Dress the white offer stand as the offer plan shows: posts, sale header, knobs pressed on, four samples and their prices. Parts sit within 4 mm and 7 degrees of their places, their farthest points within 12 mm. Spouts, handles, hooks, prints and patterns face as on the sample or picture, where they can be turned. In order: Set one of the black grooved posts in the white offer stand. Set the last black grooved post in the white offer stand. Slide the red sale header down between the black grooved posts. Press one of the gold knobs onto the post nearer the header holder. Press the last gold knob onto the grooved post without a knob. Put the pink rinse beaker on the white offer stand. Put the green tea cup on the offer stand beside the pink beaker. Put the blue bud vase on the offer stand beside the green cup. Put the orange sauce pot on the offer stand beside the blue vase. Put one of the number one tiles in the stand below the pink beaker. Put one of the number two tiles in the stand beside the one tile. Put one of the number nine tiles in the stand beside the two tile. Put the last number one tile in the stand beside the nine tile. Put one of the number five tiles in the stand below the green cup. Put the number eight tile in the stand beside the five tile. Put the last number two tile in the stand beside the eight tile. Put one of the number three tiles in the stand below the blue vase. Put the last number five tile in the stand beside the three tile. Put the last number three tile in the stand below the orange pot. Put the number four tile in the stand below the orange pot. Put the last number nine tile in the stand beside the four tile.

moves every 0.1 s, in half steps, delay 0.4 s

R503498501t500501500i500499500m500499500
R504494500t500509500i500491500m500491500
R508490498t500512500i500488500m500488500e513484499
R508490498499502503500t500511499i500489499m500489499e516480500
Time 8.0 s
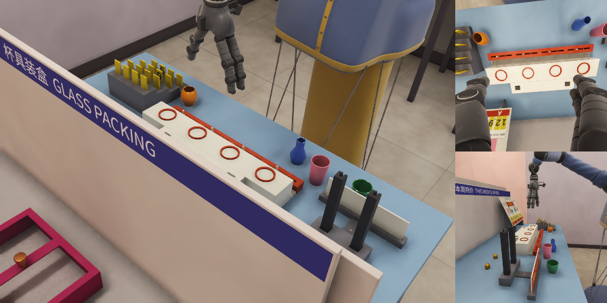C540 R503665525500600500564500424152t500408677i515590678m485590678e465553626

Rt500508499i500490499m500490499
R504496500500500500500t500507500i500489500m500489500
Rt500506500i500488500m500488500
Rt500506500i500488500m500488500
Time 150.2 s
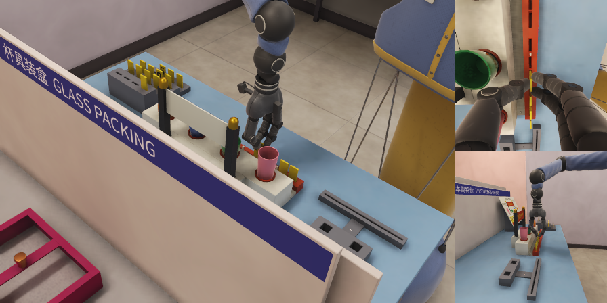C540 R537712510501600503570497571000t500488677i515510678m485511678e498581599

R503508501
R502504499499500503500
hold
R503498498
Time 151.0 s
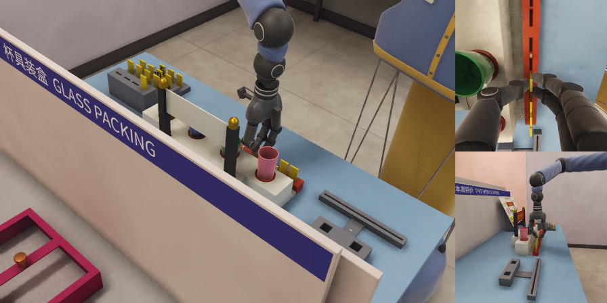C540 R536716510500600503570498571000t500488677i515510678m485511678e498584598

Rt500498500i500502500m500502500
R503496501t500497500i500503500m500503500
R502486499t500496500i500504500m500504500e501490502
R502474499t500496500i500506500m500504500
R498466504i500504500
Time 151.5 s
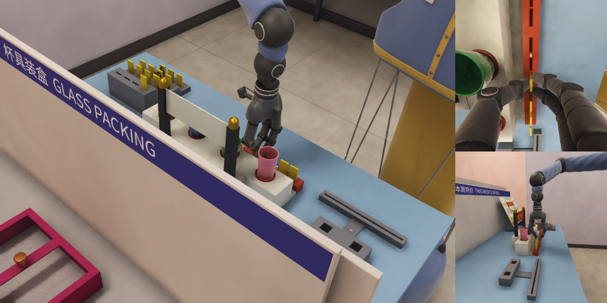C540 R537715511500600503570498571002t500487677i515511679m485512678e498584598

R491462512
R474462531
R456468551498500501500
R442474567498498501500e496486597
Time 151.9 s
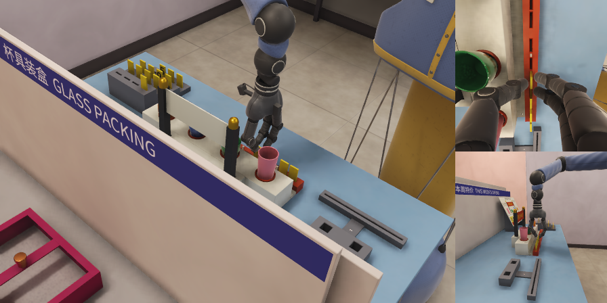C540 R536712511500600503570498571011t500483677i515516679m485516678e498582598

R438480576498498501500e501488601
R436484577498498501500e503496605
R434486578499498503500e506500605
R433490579499498503500e509504603
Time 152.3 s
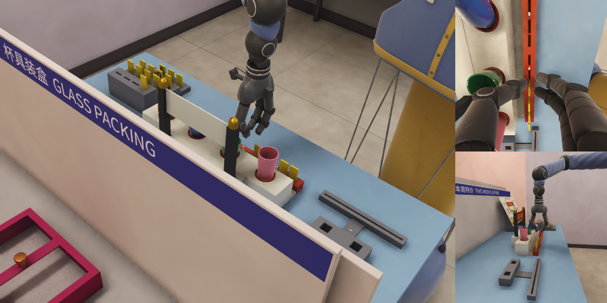C540 R529705519500600502570499572012t500482677i515517679m485517678e498578609

R433492579e513506601
R433492579499498503500e515510598
R434496581e518512594
R433496579499500503500e521512587
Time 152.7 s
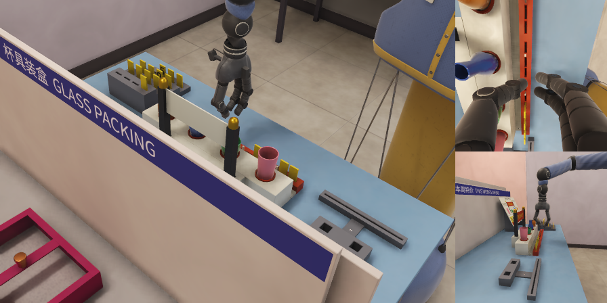C540 R514702536499600500568501573012t500482677i515517679m485517678e499575632

R433496579499498503500e523512584
R434498581499498503500e525516583
R433498579e525520578
R434500581499498503500e526518573
